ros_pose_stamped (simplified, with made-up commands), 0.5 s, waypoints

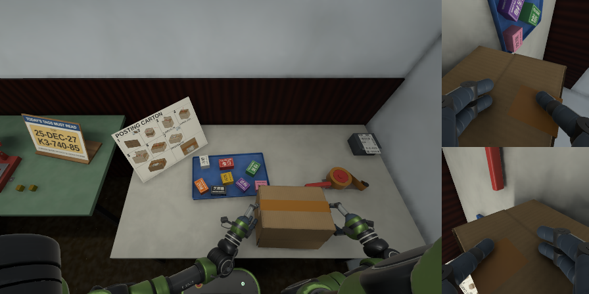R 366 -439 165, 61 33 -72, -74 -11 -67, 54, tips 0 -36 145, 12 35 146, -12 36 147. L 373 -138 160, 65 -58 -49, 52 -14 84, 53, tips 0 34 146, 12 -35 147, -12 -37 147. Base. Head 0 55. Camera 104 -2 1019, 57 0 -82, 0 -100 0
right_pose: {position: {x: 0.3656, y: -0.4392, z: 0.1649}, orientation: {x: -0.730, y: 0.574, z: -0.147, w: 0.341}}
right_gripper: {position: 0.0543}
right_thumb: {thumb_x: 0.0000, thumb_y: -0.0356, thumb_z: 0.1452}
right_index: {index_x: 0.0115, index_y: 0.0351, index_z: 0.1465}
right_middle: {middle_x: -0.0115, middle_y: 0.0365, middle_z: 0.1467}
left_pose: {position: {x: 0.3731, y: -0.1379, z: 0.1602}, orientation: {x: 0.740, y: 0.447, z: 0.149, w: 0.481}}
left_gripper: {position: 0.0535}
left_thumb: {thumb_x: 0.0000, thumb_y: 0.0345, thumb_z: 0.1457}
left_index: {index_x: 0.0115, index_y: -0.0355, index_z: 0.1466}
left_middle: {middle_x: -0.0115, middle_y: -0.0368, middle_z: 0.1472}
base: {forward: 0.0000, left: 0.0000, turn_left: 0.000}
head: {pan: 0.001, tilt: 0.960}

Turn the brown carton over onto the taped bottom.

right_pose: {position: {x: 0.3785, y: -0.4356, z: 0.1791}, orientation: {x: -0.742, y: 0.637, z: 0.028, w: 0.205}}
right_gripper: {position: 0.0556}
right_thumb: {thumb_x: 0.0000, thumb_y: -0.0381, thumb_z: 0.1462}
right_index: {index_x: 0.0115, index_y: 0.0349, index_z: 0.1466}
right_middle: {middle_x: -0.0115, middle_y: 0.0344, middle_z: 0.1466}
left_pose: {position: {x: 0.3815, y: -0.1405, z: 0.1765}, orientation: {x: 0.753, y: 0.545, z: -0.027, w: 0.368}}
left_gripper: {position: 0.0563}
left_thumb: {thumb_x: 0.0000, thumb_y: 0.0378, thumb_z: 0.1458}
left_index: {index_x: 0.0115, index_y: -0.0353, index_z: 0.1470}
left_middle: {middle_x: -0.0115, middle_y: -0.0357, middle_z: 0.1461}
base: {forward: 0.0000, left: 0.0001, turn_left: 0.000}
head: {pan: 0.003, tilt: 0.960}
